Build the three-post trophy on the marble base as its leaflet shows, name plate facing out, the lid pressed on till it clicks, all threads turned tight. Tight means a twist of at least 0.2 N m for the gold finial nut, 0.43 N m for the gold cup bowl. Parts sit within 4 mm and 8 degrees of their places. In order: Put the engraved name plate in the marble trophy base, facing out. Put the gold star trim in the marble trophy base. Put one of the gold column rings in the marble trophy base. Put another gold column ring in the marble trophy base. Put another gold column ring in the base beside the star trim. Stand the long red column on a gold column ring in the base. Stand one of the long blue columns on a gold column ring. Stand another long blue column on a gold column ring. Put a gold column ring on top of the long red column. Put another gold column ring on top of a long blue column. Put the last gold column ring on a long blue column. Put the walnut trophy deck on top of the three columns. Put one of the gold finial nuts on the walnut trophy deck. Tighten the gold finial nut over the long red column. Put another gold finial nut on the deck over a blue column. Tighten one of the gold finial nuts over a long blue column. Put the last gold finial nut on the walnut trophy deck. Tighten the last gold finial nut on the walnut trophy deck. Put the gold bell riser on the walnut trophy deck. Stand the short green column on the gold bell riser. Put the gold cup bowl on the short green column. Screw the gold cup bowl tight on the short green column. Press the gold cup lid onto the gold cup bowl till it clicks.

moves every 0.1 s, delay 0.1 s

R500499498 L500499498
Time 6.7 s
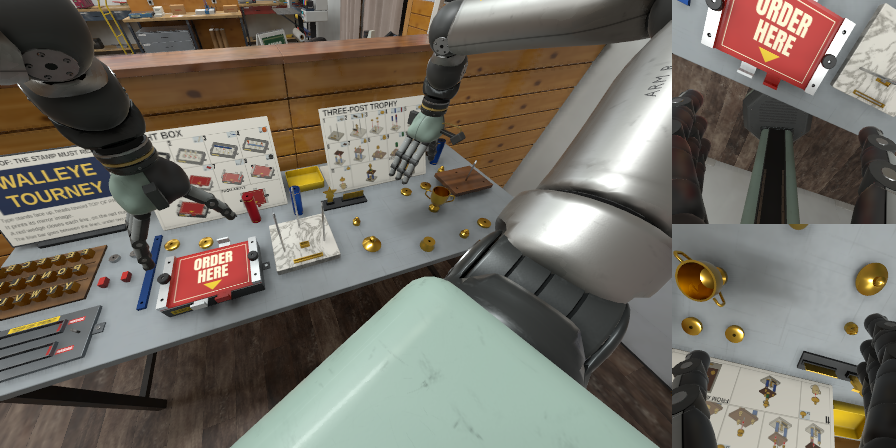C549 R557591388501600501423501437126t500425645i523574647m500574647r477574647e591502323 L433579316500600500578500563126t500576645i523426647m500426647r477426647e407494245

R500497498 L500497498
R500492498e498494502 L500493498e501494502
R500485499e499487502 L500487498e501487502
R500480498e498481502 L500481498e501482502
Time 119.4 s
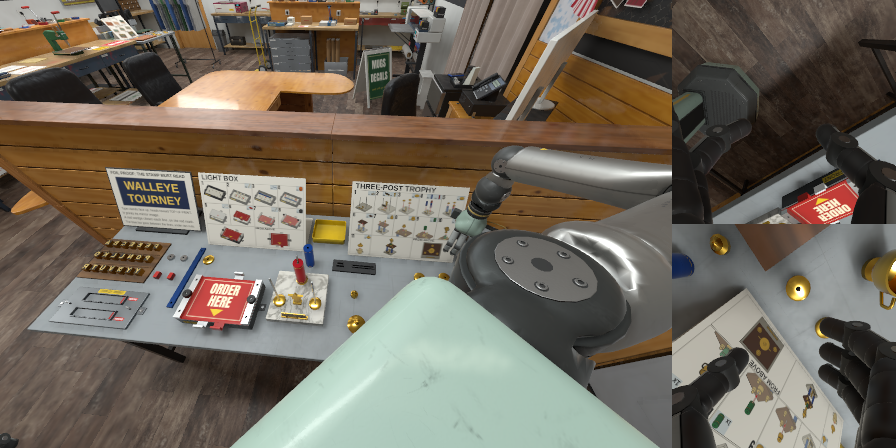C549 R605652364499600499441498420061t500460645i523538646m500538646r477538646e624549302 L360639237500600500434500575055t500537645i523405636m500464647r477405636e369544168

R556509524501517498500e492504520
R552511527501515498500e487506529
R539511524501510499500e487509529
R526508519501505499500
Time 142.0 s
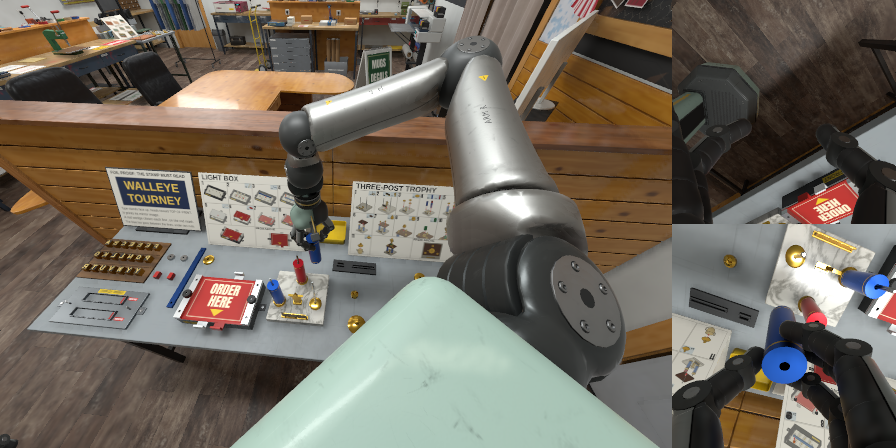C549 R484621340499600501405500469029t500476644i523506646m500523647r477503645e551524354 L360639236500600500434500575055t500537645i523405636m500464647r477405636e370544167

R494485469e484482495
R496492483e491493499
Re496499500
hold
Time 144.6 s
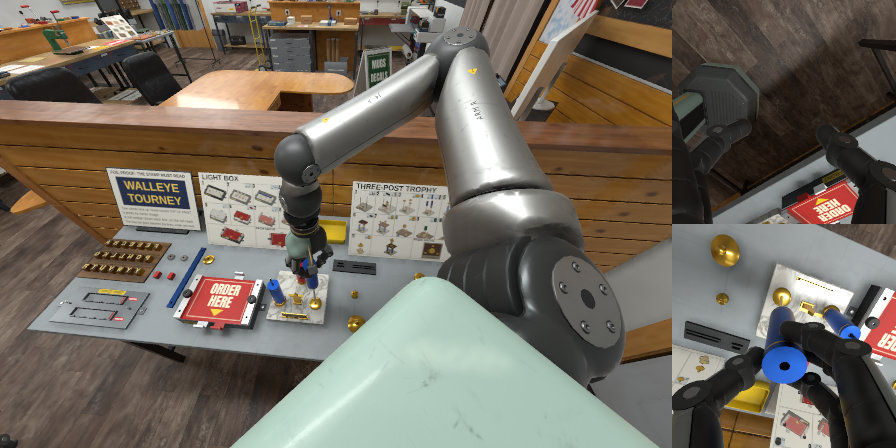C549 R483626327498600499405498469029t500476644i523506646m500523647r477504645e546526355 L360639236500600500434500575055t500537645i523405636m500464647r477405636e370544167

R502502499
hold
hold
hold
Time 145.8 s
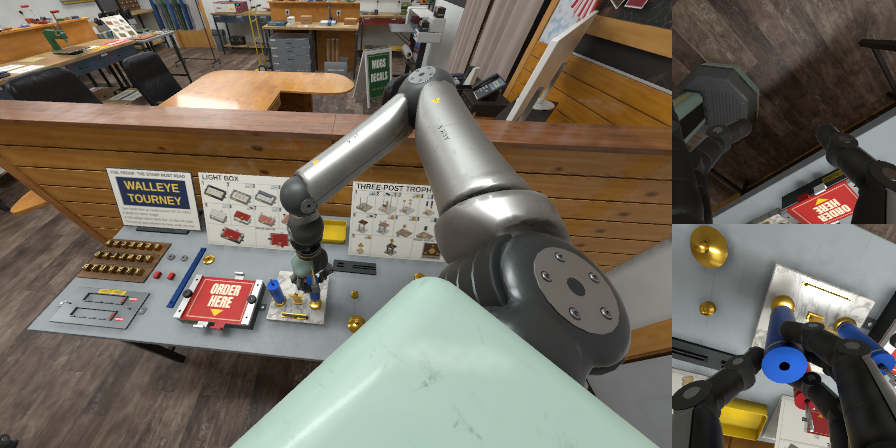C549 R483648327498600498405498469029t500476644i523506646m500523647r477504646e540538358 L360639236500600500434500575055t500537645i523405636m500464647r477405636e370544167

R501528501e500526503
R501522501
R502512501
hold
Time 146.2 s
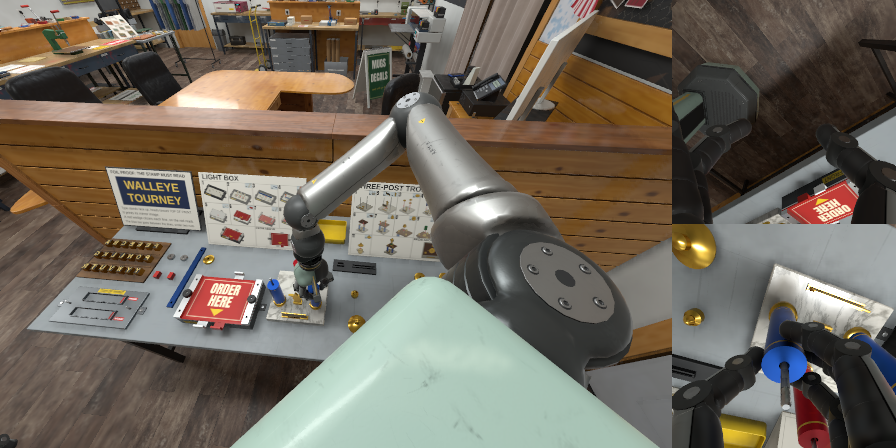C549 R483660327498600498405498469029t500476644i523506646m500523647r477504646e539548359 L360639236500600500434500575055t500537645i523405636m500464647r477405636e370544167

hold
R501499500i500495498r500499500
hold
hold
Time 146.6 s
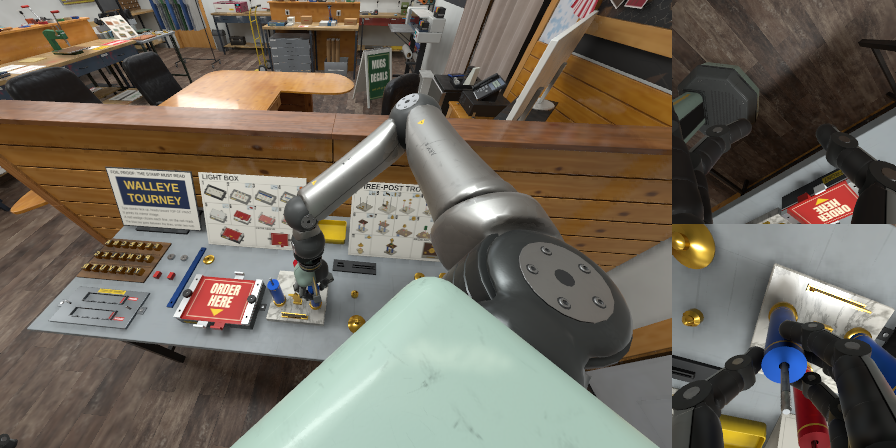C549 R483659327498600499405498469029t500476644i523506646m500523647r477504646e539549359 L360639236500600500434500575055t500537645i523405636m500464647r477405636e370544168

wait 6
Rt500505499i500498499m500494498
Rt500499500i500501500m500500501
Rm500501500r500501500
Rt500499500i500501500
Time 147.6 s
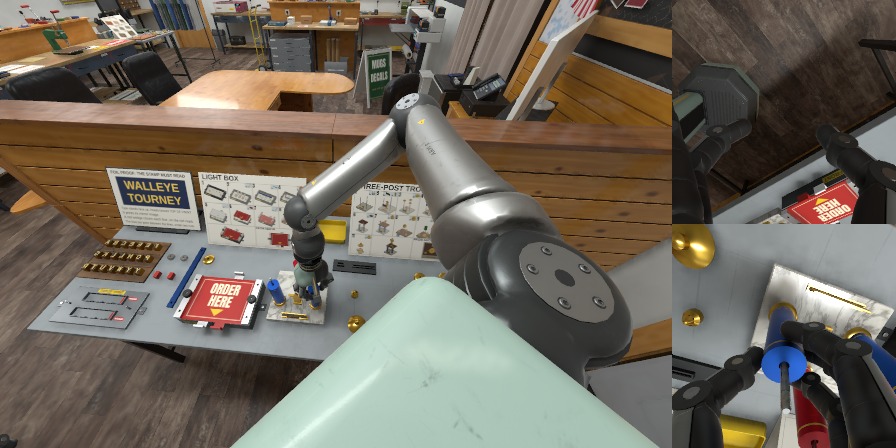C549 R483659327498600499405498469032t500475645i523507647m500524647r477504646e539549359 L360639236500600500434500575055t500537645i523405636m500464647r477405636e370544167

Ri500501500m500501499r500502500
Rt500499500i500502500m500501500r500503500
Rt500494500i500507500m500505500r500508500
Rt500489500i500515500m500508500r500516501
Rt500488500i500518499m500510500r500525500
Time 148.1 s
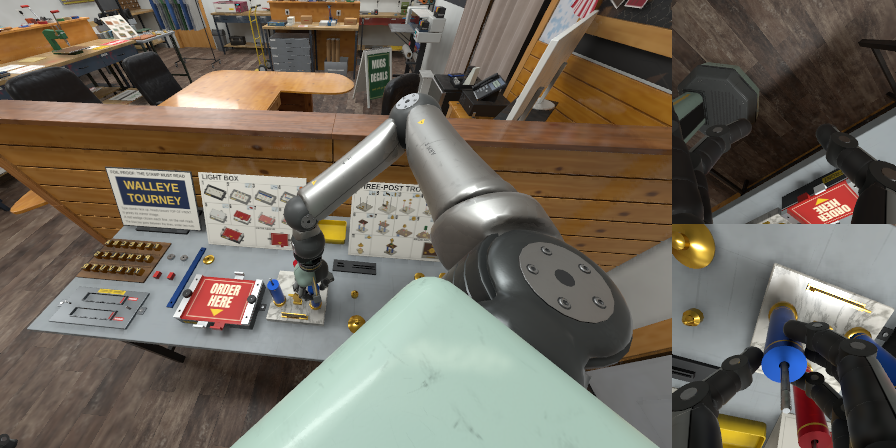C549 R483659327498600499405498469037t500472645i523511647m500527647r477509646e539549359 L360639236500600500434500575055t500537645i523405636m500464647r477405636e370544167

Rt500490500i500522499m500509499r500522500
R502500499t500495500i500514500m500505500r500514500
Rt500499500m500501500
Rt500501500m500498500
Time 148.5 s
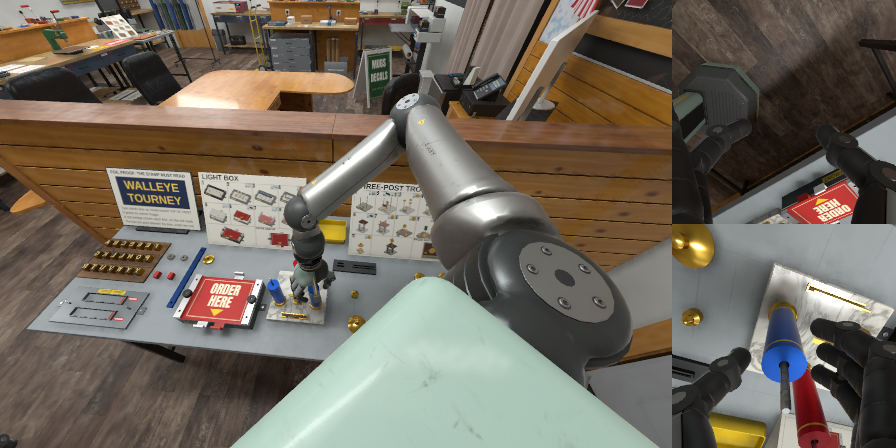C549 R483660327498600499405498469057t500462645i523532646m500536647r477531646e539549359 L360639236500600500434500575055t500537645i523405636m500464647r477405636e370544167

Rt500502500m500497500
Rt500503500m500497500
Rt500503500
R501493500t500503500
R501484500
R501474500
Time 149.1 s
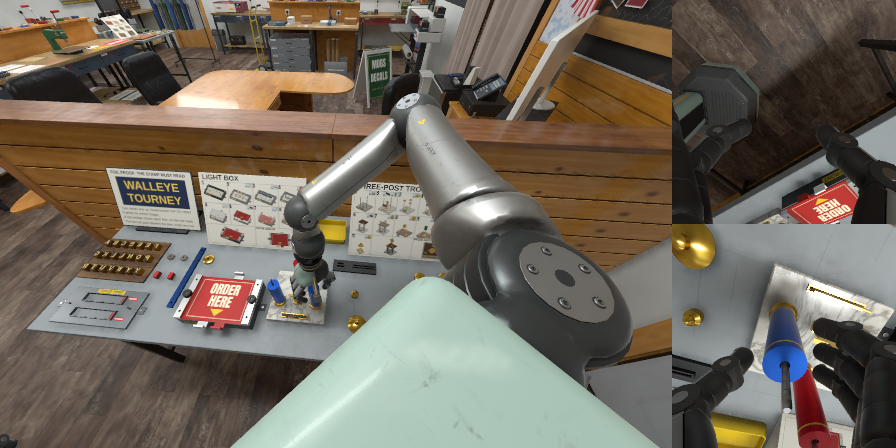C549 R484658327498600499405498469050t500465645i523533646m500533647r477532646e540547359 L360639236500600500434500575055t500537645i523405636m500464647r477405636e370544167

R502467500500498500500
R504468501500497500500
R505474502500497500500
R505485501
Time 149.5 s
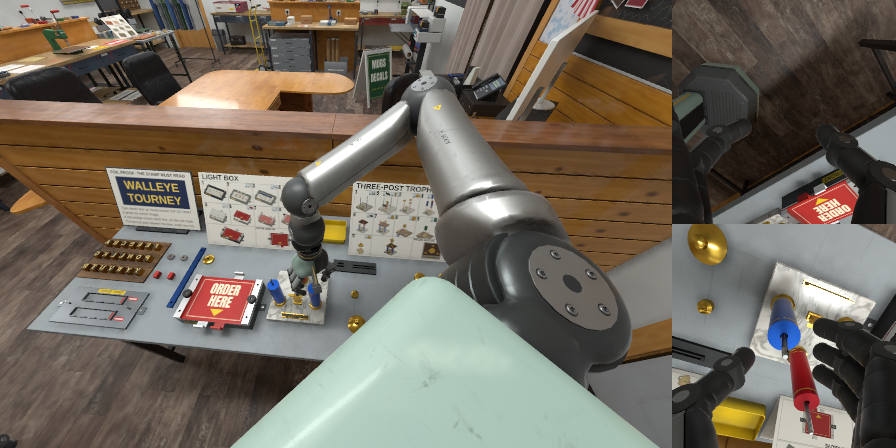C549 R484645328497600499406497466050t500466645i523533646m500533647r477532646e544540358 L360639236500600500434500575055t500537645i523405636m500464647r477405636e370544167

Re500493499
R502499500
hold
hold
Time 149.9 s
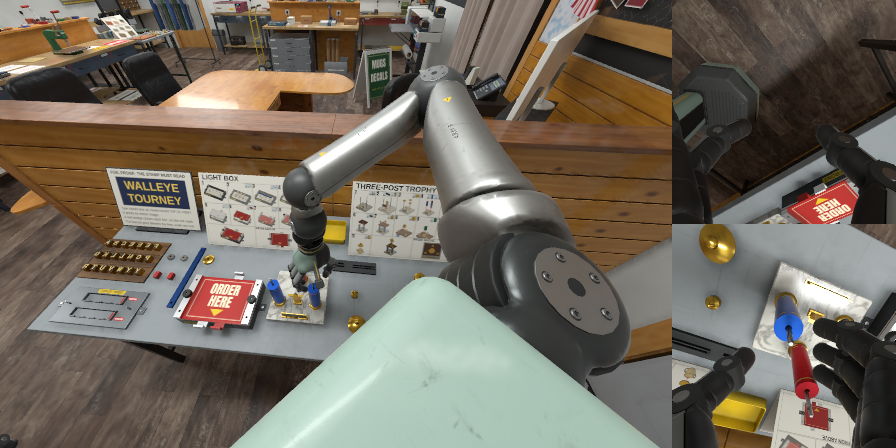C549 R485642328498600499406497465050t500466645i523533646m500533647r477532646e545538358 L360639236500600500434500575055t500537645i523405636m500464647r477405636e370544167

Rt500498501i500505501m500502501r500505501
Rt500487504i500523502m500513503r500523503
Rt500475504i500546497m500528503r500546497
Rt500465500i500558486m500536499r500558486
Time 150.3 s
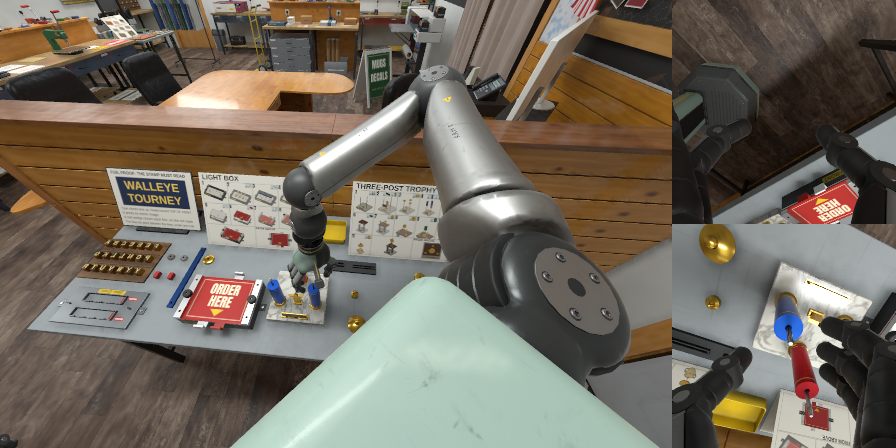C549 R485642328498600499406497465072t500455648i523554649m500545650r477554649e545538358 L360639236500600500434500575055t500537645i523405636m500464647r477405636e370544167

Rt500469497i500542486m500529497r500541486
Ri500527484r500524487
Rt500488497i500513490r500514490
Rt500495498m500502499
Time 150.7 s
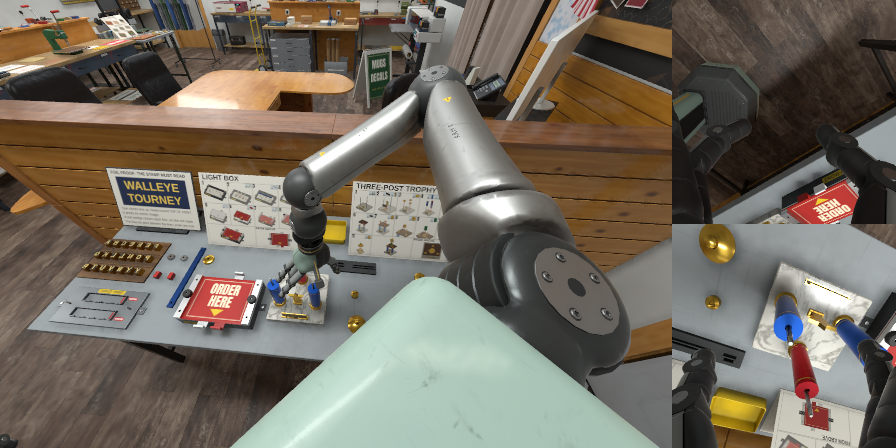C549 R485642328498600499406497465126t500426646i523599632m500573647r477597634e545538358 L360639236500600500434500575055t500537645i523405636m500464647r477405636e370544167

Rt500499499
R504495500500499500500t500504499m500497499
R508489502t500507500m500493500
R519488505500497500500t500509500m500490500
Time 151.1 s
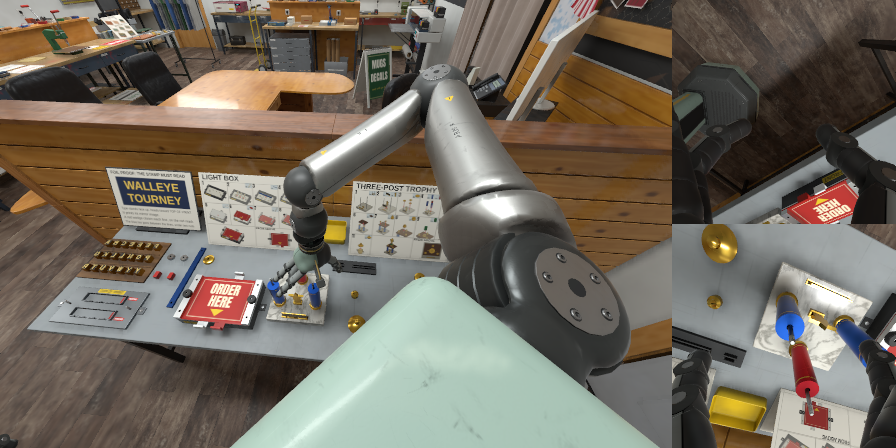C549 R486641328498600499407497464126t500427645i523602629m500571647r477602629e545538358 L360639236500600500434500575055t500537645i523405636m500464647r477405636e370544167

R534493508500495500500t500510500m500490500
R547500512500494500500t500509499m500489499
R557506515501492500500t500508499m500489499
R561510516501491500500t500506500m500489500
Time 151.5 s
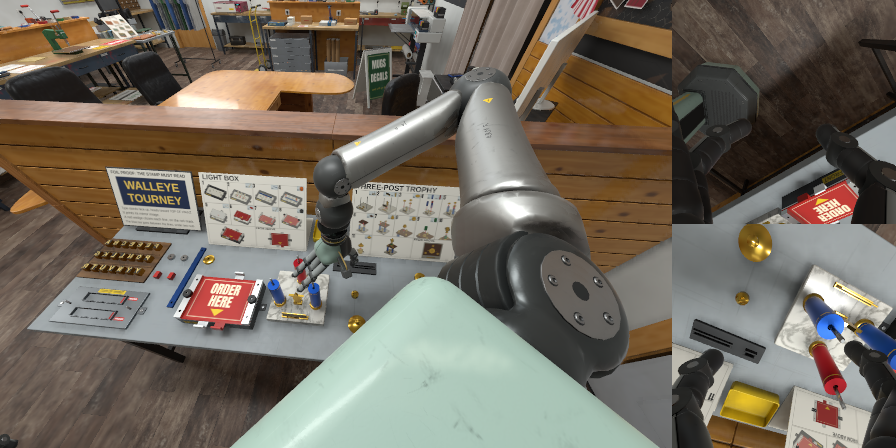C549 R505640333498600499410497456099t500439645i523602629m500556646r477602629e570540354 L360639236500600500434500575055t500537645i523405636m500464647r477405636e370544167

R562513515500490499500t500506499m500490500
R561515515500489499500t500507500m500489501
R559516514501489499500t500508499m500495500
R558517513501489499500t500508500m500495500
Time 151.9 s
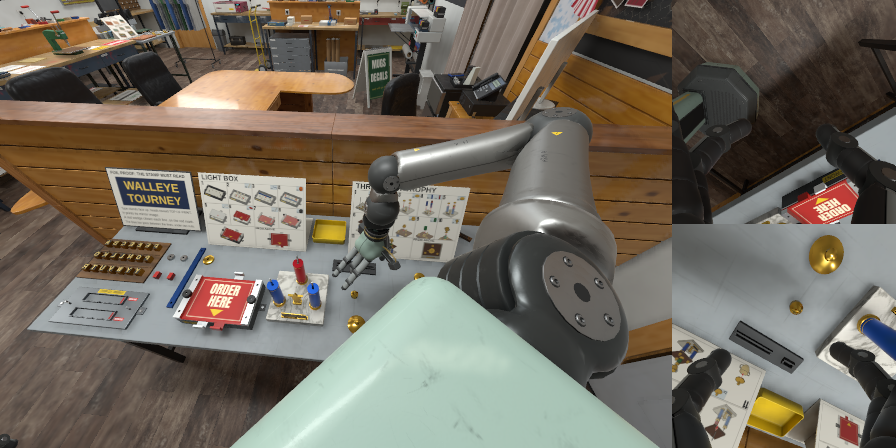C549 R527645339498600498417497444083t500445645i523602629m500546647r477602629e593549342 L360639236500600500434500575055t500537645i523405636m500464647r477405636e370544167

R557518513501489499500t500509500m500497500e544517453 Le500499502
R559520513501489499500t500506500m500499500e536507456
R559522513501489499500t500501500i500499501m500493499r500499501e529498460
R555524513501489500500t500498500i500501500m500499500r500500499e520495468
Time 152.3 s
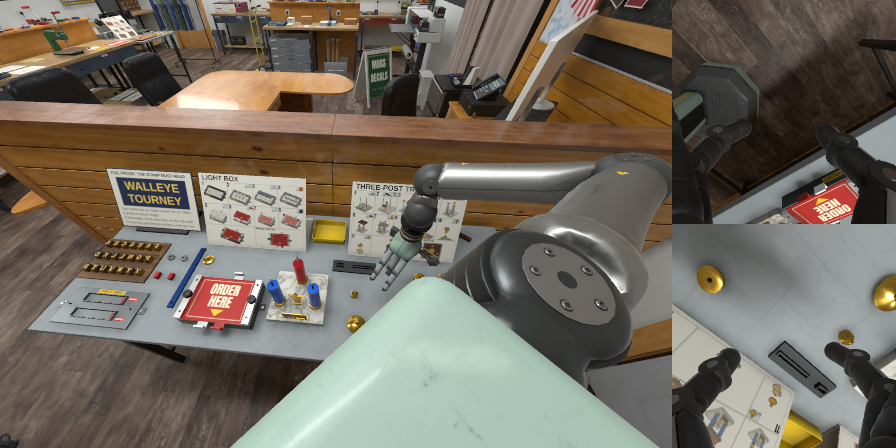C549 R553654345499600499428498431072t500453645i523602629m500543647r477602629e614556321 L360639236500600500434500575055t500537645i523405636m500464647r477405636e370544168

R553527513501490500500t500501500e513497475
R547534510501491499500t500504500
R536538507501493499500t500502500m500498500r500502498
R523537504501495500500t500506500i500498501m500489499r500502499
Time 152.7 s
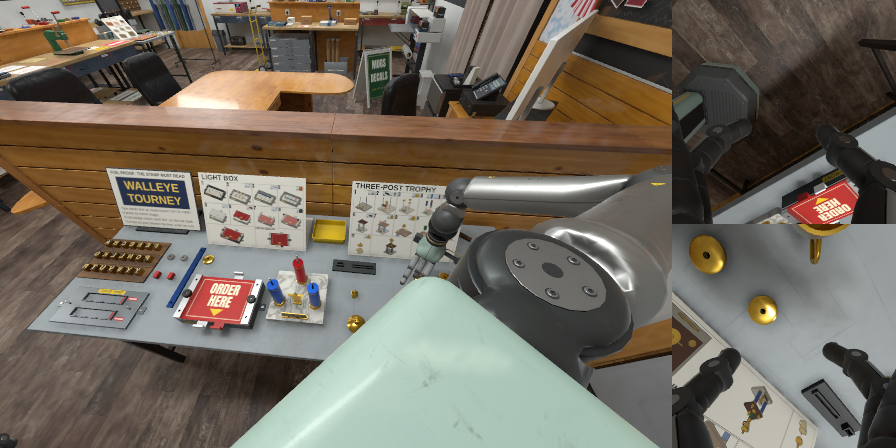C549 R576670350500600499439499421069t500454645i523602630m500541647r477599633e620555311 L360639237500600500434500575055t500537645i523405636m500464647r477405636e369544168

R512531502t500501500i500501499m500501500r500504497
R504519500501499500500t500502500i500502498m500503500
R501507498
hold
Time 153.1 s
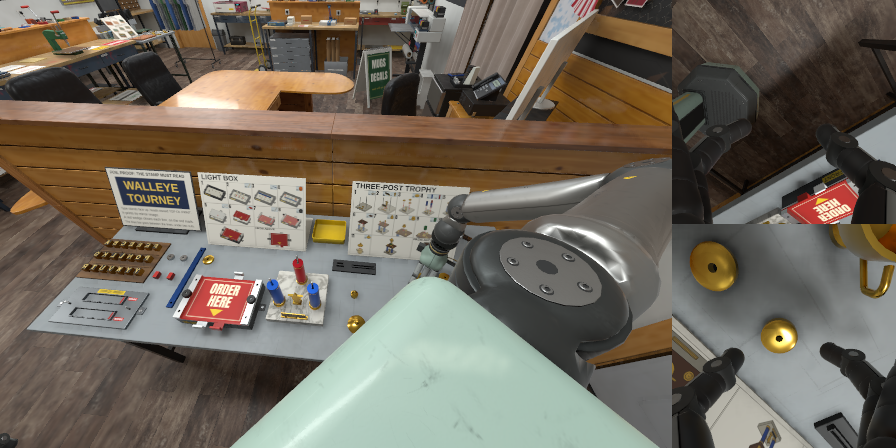C549 R579680351500600499441499419066t500456645i523600631m500540647r477601630e618555315 L360639236500600500434500575055t500537645i523405636m500464647r477405636e370544167

Rr500502498
hold
hold
R499499500
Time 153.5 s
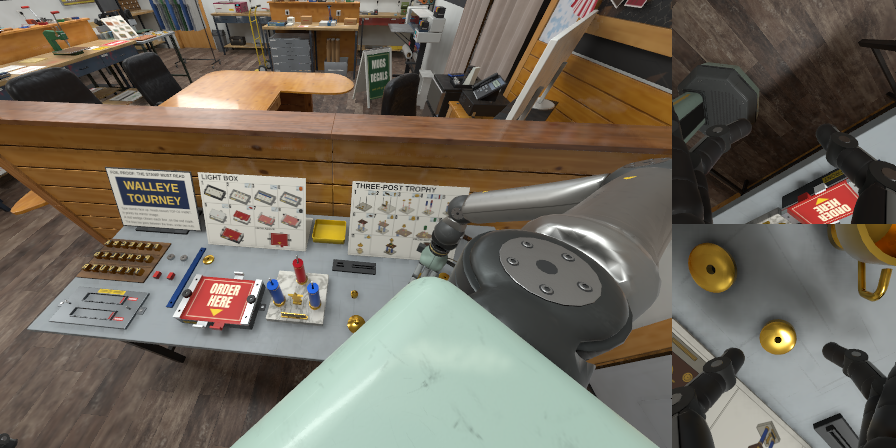C549 R579680351500600500441500419067t500456645i523600631m500541646r477601631e618555315 L360639236500600500434500575055t500537645i523405636m500464647r477405636e370544168

R498500500
hold
hold
R500500499i500502498m500499500r500502498
R501509502t500504500m500496500
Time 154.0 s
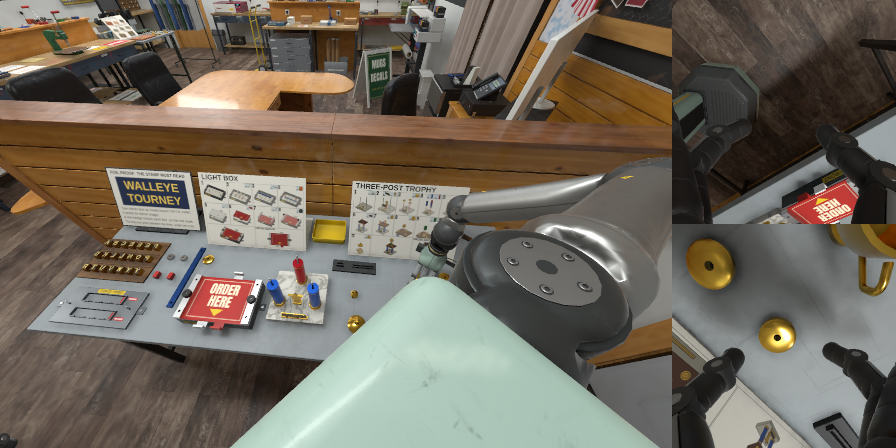C549 R579680351500600500441500419067t500456645i523600631m500541646r477601631e618555315 L360639236500600500434500575055t500537645i523405636m500464647r477405636e370544168

R501519505t500505500m500495500e488499521
R500523504m500495500r500502498e484500525
R499522501t500505500m500495500
R500513499t500505500m500495500
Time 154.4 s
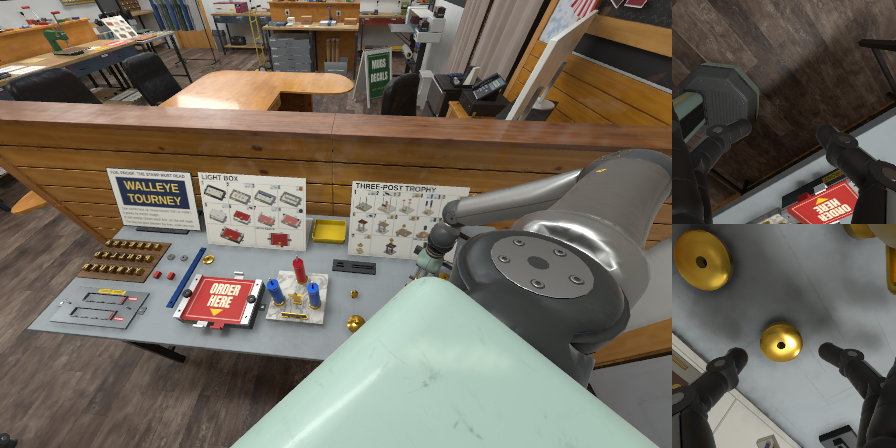C549 R579687353500600500441500419060t500460645i523600632m500537646r477600631e613555323 L360639237500600500434500575055t500537645i523405636m500464647r477405636e369544168

R501503498t500505500m500495500
Rt500505500m500495500
Rt500505500m500495500
Rt500505500m500495500
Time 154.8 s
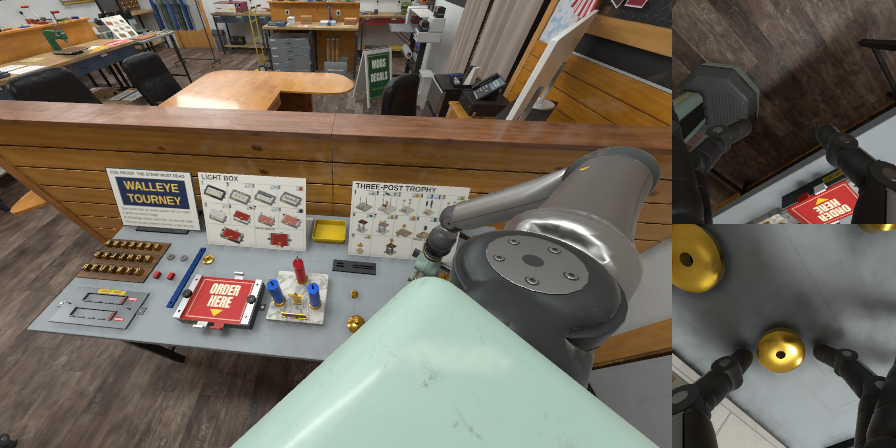C549 R579690353500600500441500419049t500465645i523600632m500531646r477600632e611556325 L360639236500600500434500575055t500537645i523405636m500464647r477405636e370544168

Rt500505500m500495500
Rt500505500m500495500
Rt500505500m500495500
Rt500506500m500495500
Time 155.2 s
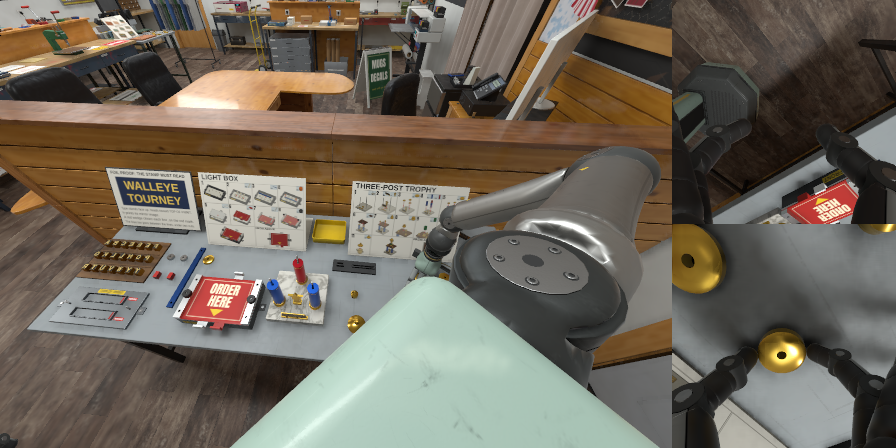C549 R579690353500600500441500419040t500468645i523600632m500526647r477600632e611556325 L360639236500600500434500575055t500537645i523405636m500464647r477405636e370544168

Rt500502499m500497499
Rt500506498i500501499m500491497r500501499
Rt500510497i500498502m500485495r500497502
Rt500511497i500494504m500484495r500494505
Rt500511497i500493505r500493505
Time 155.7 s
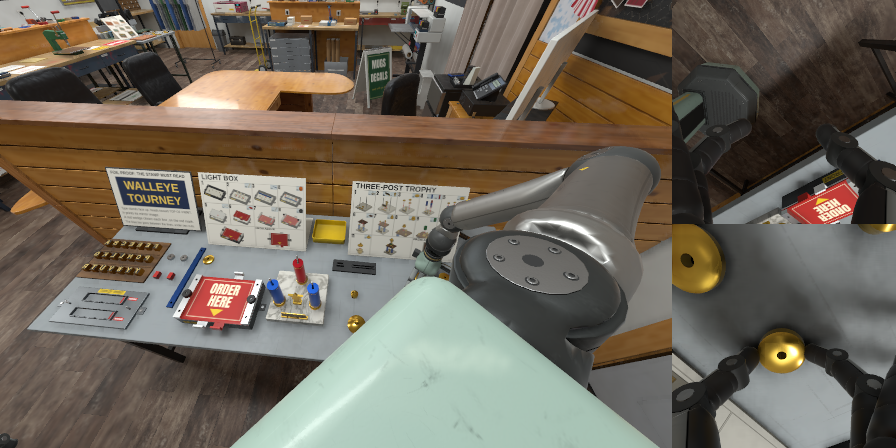C549 R579690353500600500441500419037t500470645i523599633m500524646r477598633e611556325 L360639236500600500434500575055t500537645i523405636m500464647r477405636e370544168

Ri500494505r500495503
Ri500493504r500496502
Ri500493504r500494504
Ri500494504r500493504
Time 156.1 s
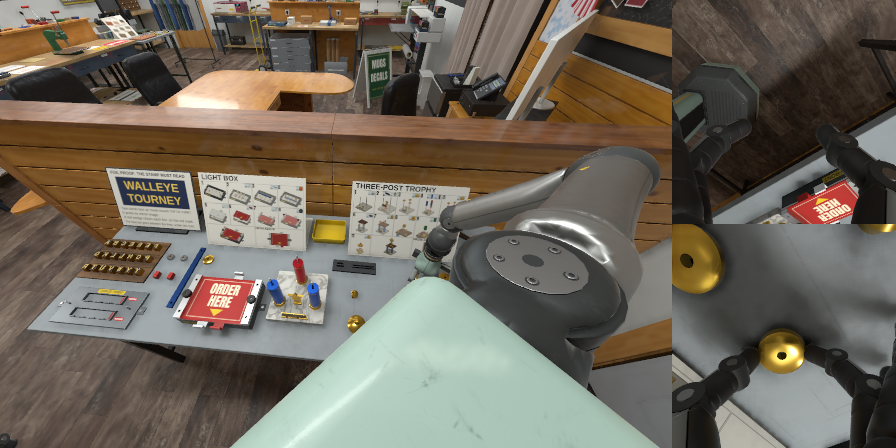C549 R579690353500600500441500419036t500471644i523591638m500524646r477590639e611556325 L360639236500600500434500575055t500537645i523405636m500464647r477405636e370544168

R500495499i500493504r500493504
R500488499
R496481499500499500500i500497502r500496502
R488476496500497500500i500497501r500496502
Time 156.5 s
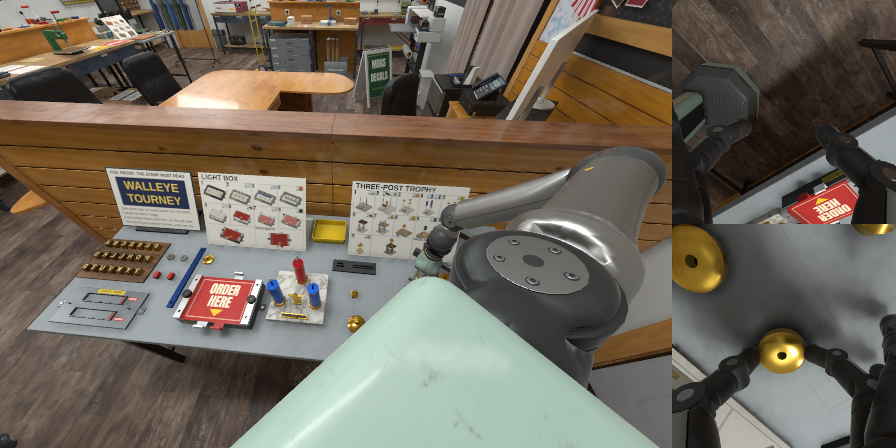C549 R579688353500600500441500419036t500471644i523582643m500524646r477583643e613556323 L360639236500600500434500575055t500537645i523405636m500464647r477405636e370544167

R476469494500495500500
R465461492500492500500i500499500
R456457492500490500500i500498501r500498501
R450457492500489500500
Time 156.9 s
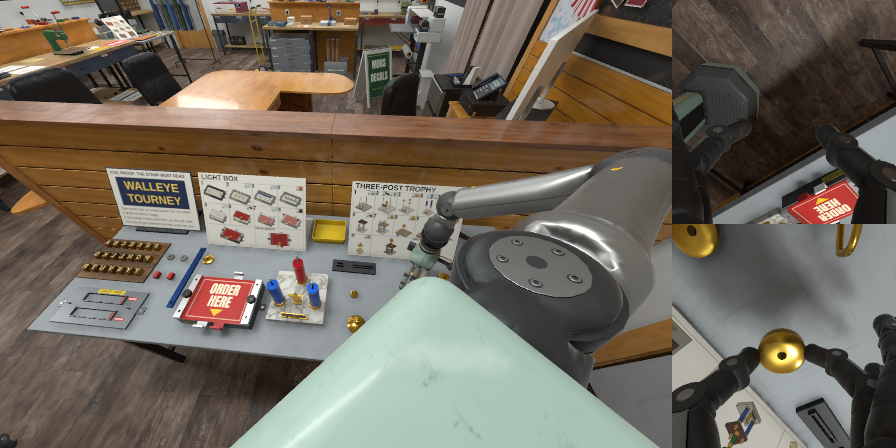C549 R569674351500600500448500415036t500471644i523580644m500524646r477580645e615554320 L360639236500600500434500575055t500537645i523405636m500464647r477405636e369544168

R446460493500488500500
R444463494499487500500
R443467495499487500500
R442470496500487500500
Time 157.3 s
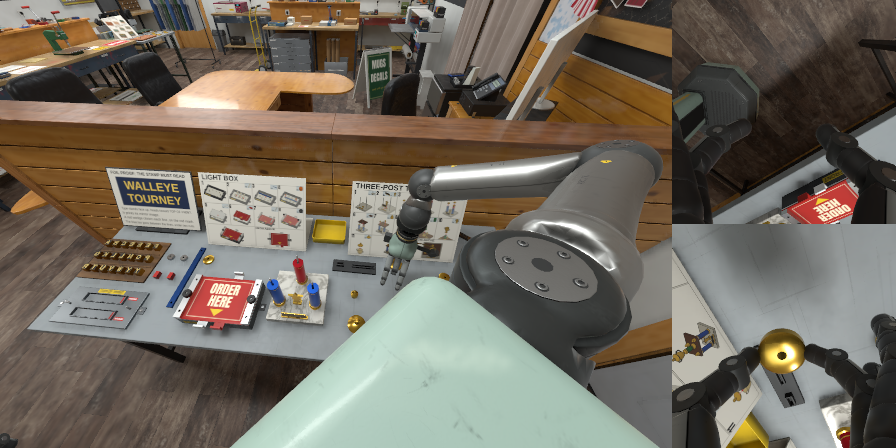C549 R546656348500600500464500407036t500471644i523578645m500524646r477578645e609554328 L360639237500600500434500575055t500537645i523405636m500464647r477405636e370544168

R440474496500487500500
R438476496499487500500e442496543
R436479497499488500500e435485540 Le500500500
R436482499500490500500e432473533
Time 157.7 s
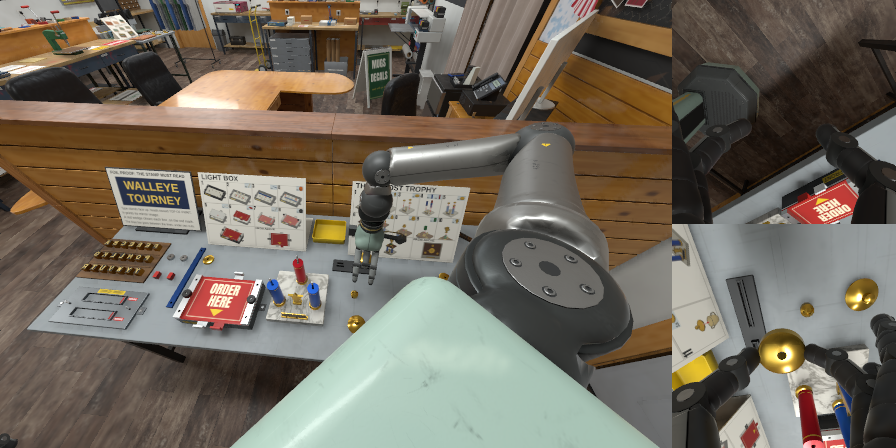C549 R520645347500600500484500401036t500471644i523578645m500524646r477578645e589555346 L360639236500600500434500575055t500537645i523405636m500464647r477405636e370544167

R436486500500492500500e429467525
R435489501500495500500e426463517
R436492502e428473509
R437495502e433487503
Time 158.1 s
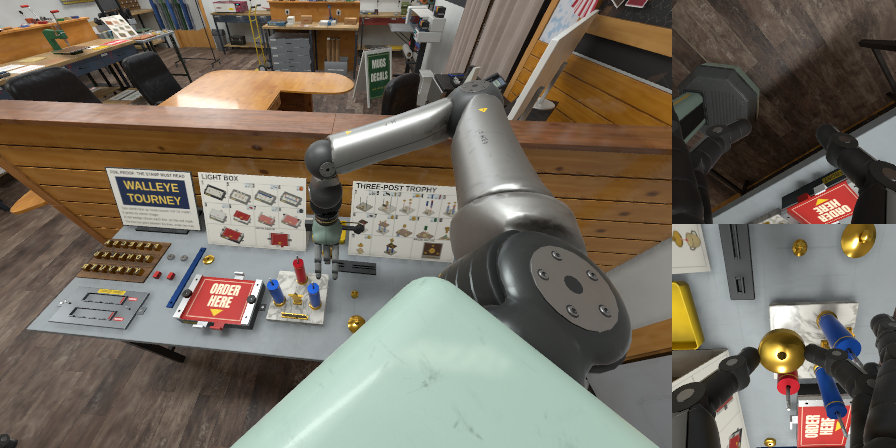C549 R491639347500600500496500400036t500471644i523578645m500524646r477578645e558541357 L360639236500600500434500575055t500537645i523405636m500464647r477405636e370544167

R446499501
R460500501
R477501501
R492501501
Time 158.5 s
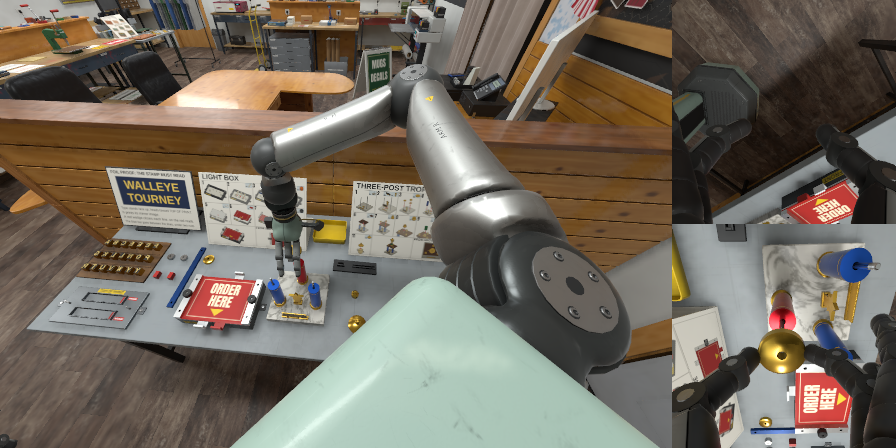C549 R468638348501600500496500400036t500471644i523578645m500524646r477578645e534538357 L360639236500600500434500575055t500537645i523405636m500464647r477405636e371544167

hold
hold
hold
hold
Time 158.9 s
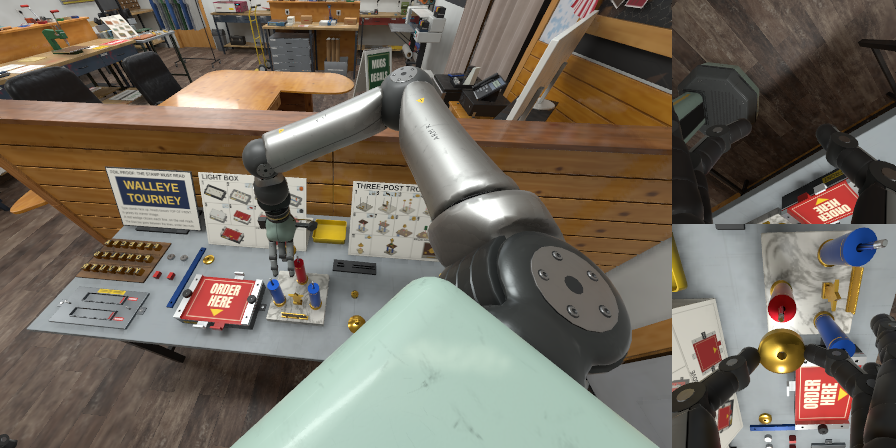C549 R465638349500600500496500400036t500471644i523578645m500524646r477578645e531538357 L360639236500600500434500575055t500537645i523405636m500464647r477405636e370544167

hold
R502499500
R503499500
hold
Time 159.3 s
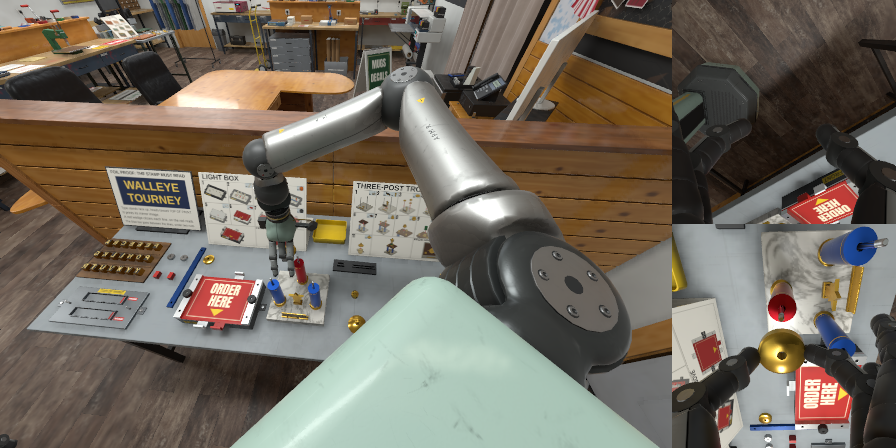C549 R465638349500600500496500400036t500471644i523578645m500524646r477578645e532538357 L360639236500600500434500575055t500537645i523405636m500464647r477405636e371544167

hold
hold
R509503498
R515506498501500499500
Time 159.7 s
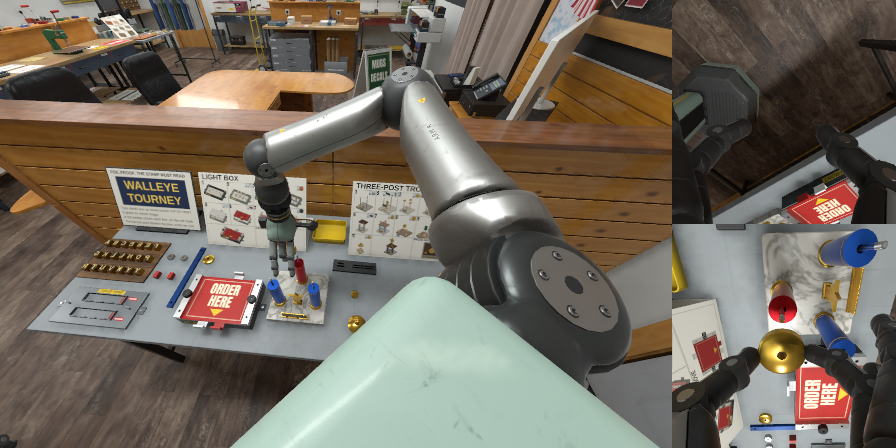C549 R465638349500600500496500400036t500471644i523578645m500524646r477578645e533538357 L360639236500600500434500575055t500537645i523405636m500464647r477405636e371544167

R514509498
R509509499
hold
R501501500
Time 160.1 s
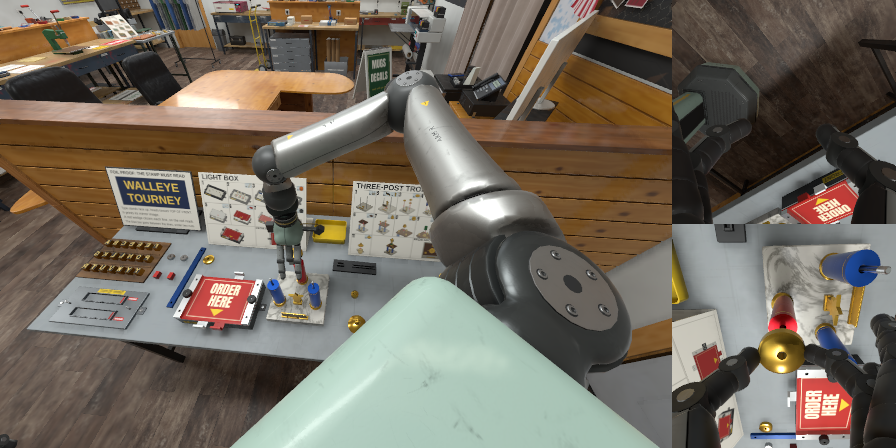C549 R470642348501600501496501400036t500471644i523578645m500524646r477578645e534540358 L360639236500600500434500575055t500537645i523405636m500464647r477405636e370544167

hold
hold
R502499499
hold
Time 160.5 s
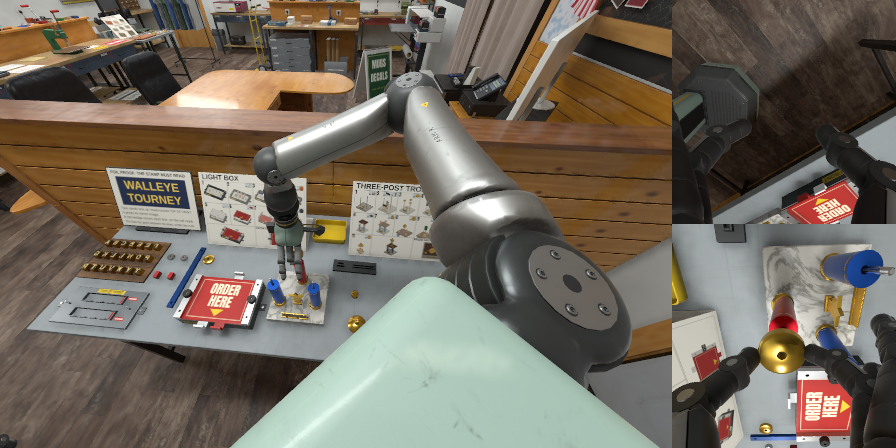C549 R470642348501600501496501400036t500471644i523578645m500524646r477578645e535540358 L360639236500600500434500575055t500537645i523405636m500464647r477405636e371544167

R502500499
R501502499
R501503499
R501504500
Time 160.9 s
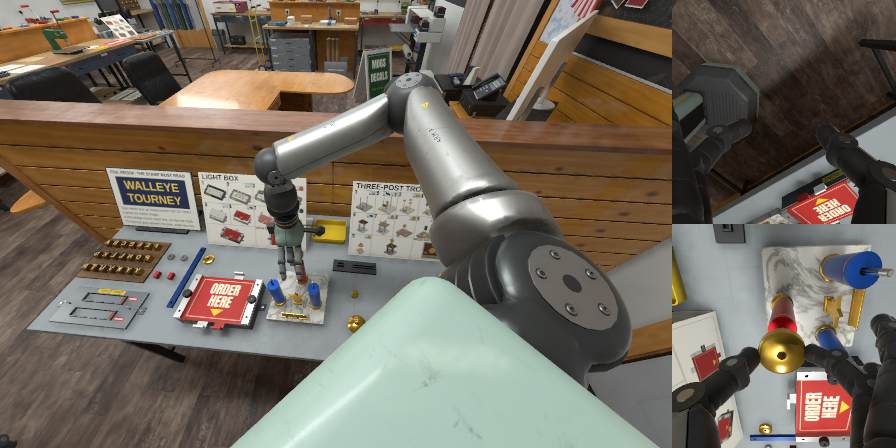C549 R470643348501600501496501400036t500471644i523578645m500524646r477578645e534541358 L360639236500600500434500575055t500537645i523405636m500464647r477405636e370544167

R502504500
R502504500
R502504500
R501504499
